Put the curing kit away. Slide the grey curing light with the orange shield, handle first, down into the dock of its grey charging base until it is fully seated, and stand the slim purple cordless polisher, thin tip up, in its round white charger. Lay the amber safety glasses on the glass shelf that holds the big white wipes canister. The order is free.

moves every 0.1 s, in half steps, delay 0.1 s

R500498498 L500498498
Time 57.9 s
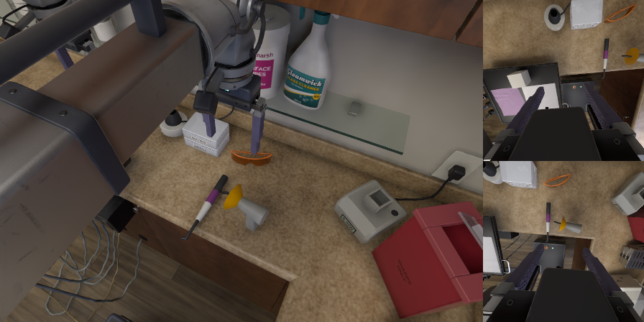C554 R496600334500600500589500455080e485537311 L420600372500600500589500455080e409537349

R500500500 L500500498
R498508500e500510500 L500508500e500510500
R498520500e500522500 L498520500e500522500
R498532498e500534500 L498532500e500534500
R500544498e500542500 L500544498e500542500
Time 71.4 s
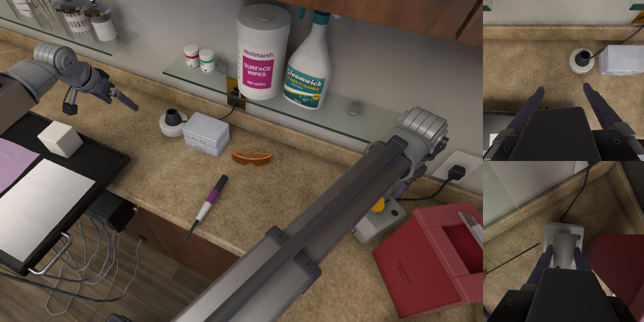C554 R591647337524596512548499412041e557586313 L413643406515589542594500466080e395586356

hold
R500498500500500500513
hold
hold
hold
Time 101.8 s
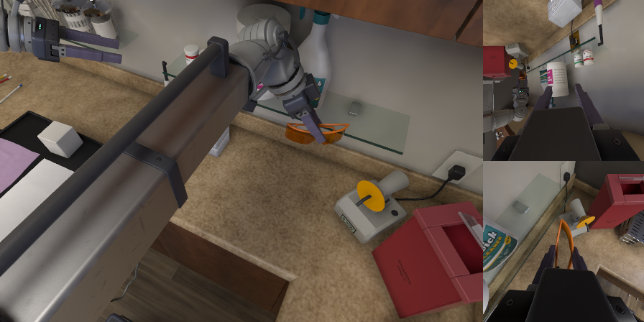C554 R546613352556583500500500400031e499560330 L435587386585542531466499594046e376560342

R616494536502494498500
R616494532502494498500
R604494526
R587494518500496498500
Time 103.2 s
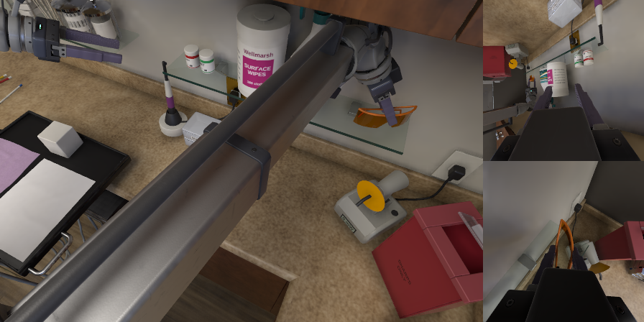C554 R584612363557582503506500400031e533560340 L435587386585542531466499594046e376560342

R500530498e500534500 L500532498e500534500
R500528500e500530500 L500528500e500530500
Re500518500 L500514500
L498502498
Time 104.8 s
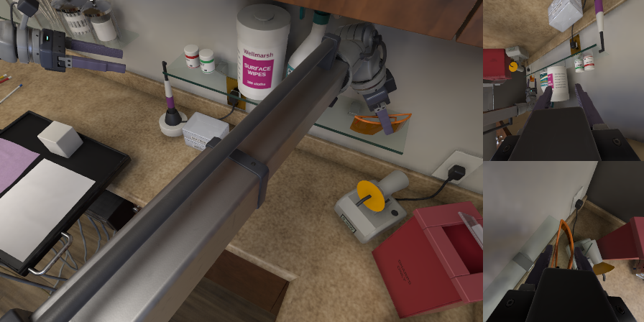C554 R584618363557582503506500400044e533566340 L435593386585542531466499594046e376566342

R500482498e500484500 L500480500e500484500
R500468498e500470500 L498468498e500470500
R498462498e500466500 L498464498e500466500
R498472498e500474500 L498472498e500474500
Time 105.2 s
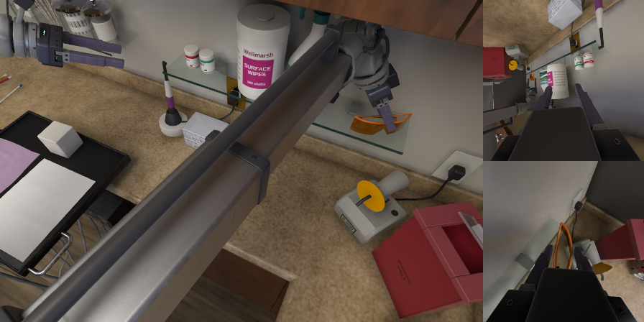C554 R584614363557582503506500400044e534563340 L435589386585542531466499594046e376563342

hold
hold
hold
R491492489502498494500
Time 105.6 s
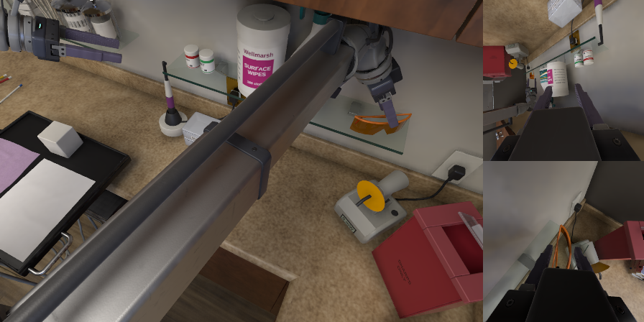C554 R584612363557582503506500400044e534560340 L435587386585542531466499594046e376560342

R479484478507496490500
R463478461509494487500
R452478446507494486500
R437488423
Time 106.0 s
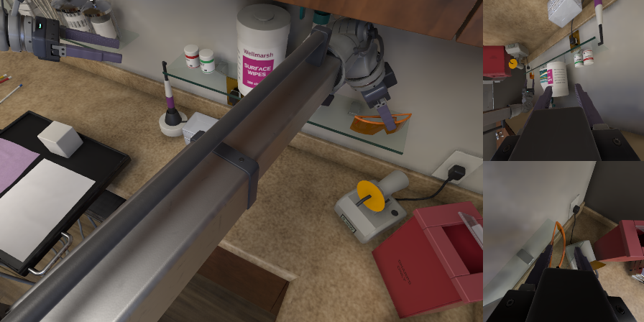C554 R580609358562578508509504400044e528560334 L435587386585542531466499594046e376560342

R430500409500500502500
R434510407497504508500
R444514416493506512500
R460514437493506512500
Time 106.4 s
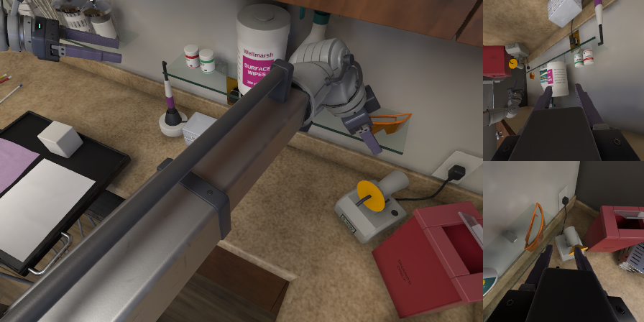C554 R565610339560579507508503400044e513560314 L435587386585542531466499594046e376560342

R473510456493504510500
R486506477
hold
hold
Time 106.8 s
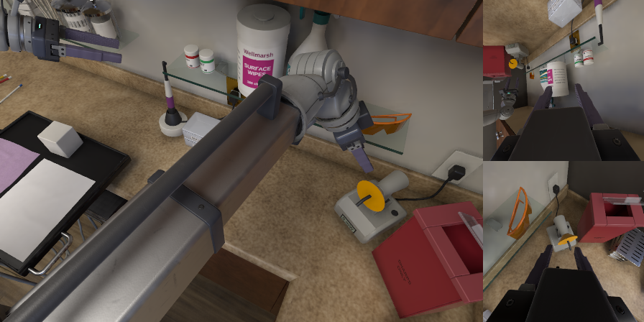C554 R562612333557582504506500400044e511560310 L435587386585542531466499594046e376560342

hold
hold
hold
hold
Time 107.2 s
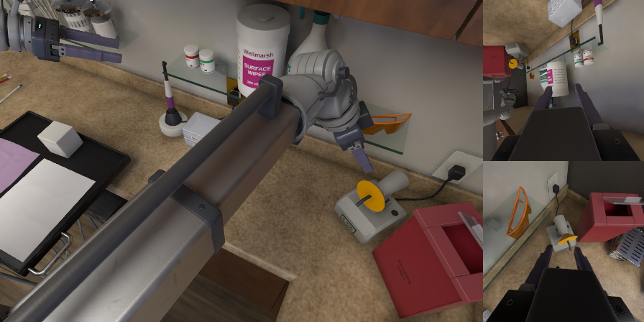C554 R562612333557582503506500400044e511560311 L435587386585542531466499594046e376560342

hold
hold
hold
hold
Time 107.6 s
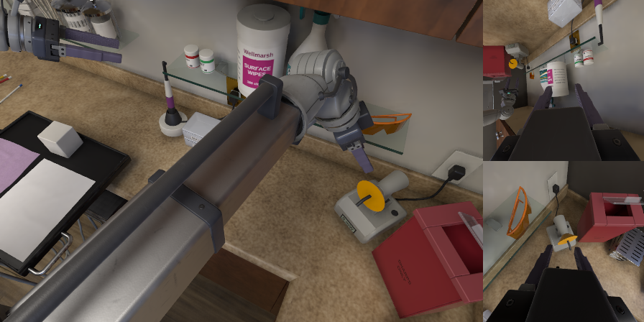C554 R562612333557582503506500400044e511560311 L435587386585542531466499594046e376560342

done
